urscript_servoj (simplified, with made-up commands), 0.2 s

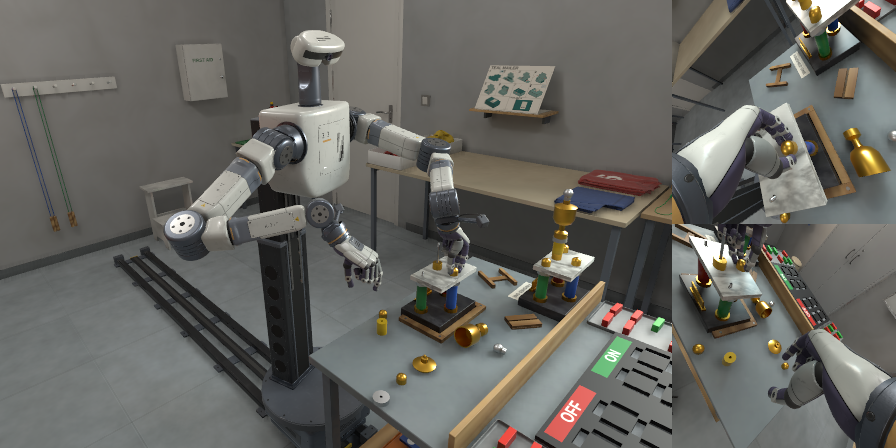R joints -16 63 3 136 47 -65 26, 401 -299 202, 0 0 -100, 96 26 0, 32, tips 15 14 125, 15 79 126, 7 44 74, -10 40 66, -21 39 59. L joints 77 -5 -94 62 67 -103 149, 559 -50 171, -3 -21 -98, -14 -97 21, 21, tips 15 -28 124, 24 -63 126, 7 -63 126, -10 -40 66, -21 -39 59. Torso joints 808. Base. Camera 870 -1145 775, -50 78 -38, 85 53 -3
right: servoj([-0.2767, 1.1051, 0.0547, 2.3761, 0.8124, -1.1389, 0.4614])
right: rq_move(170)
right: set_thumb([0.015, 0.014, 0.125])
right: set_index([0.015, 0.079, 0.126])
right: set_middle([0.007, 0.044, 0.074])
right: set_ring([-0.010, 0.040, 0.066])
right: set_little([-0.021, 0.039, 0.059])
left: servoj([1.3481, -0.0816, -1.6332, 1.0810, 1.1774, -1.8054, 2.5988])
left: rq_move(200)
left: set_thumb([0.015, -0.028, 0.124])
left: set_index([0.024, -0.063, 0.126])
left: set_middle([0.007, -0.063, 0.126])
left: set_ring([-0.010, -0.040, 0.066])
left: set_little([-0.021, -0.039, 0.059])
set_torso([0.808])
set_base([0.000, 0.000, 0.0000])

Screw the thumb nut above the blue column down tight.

right: servoj([-0.2786, 1.1057, 0.0566, 2.3745, 0.8145, -1.1370, 0.4597])
right: set_thumb([0.015, 0.015, 0.125])
right: set_index([0.015, 0.080, 0.126])
right: set_ring([-0.010, 0.040, 0.065])
left: servoj([1.3849, -0.0100, -1.6997, 1.2372, 1.1066, -1.6739, 2.2727])
left: rq_move(240)
left: set_thumb([0.015, -0.034, 0.123])
left: set_index([0.023, -0.060, 0.124])
left: set_middle([0.007, -0.061, 0.125])
left: set_ring([-0.010, -0.040, 0.065])
set_base([0.000, 0.000, -0.0005])
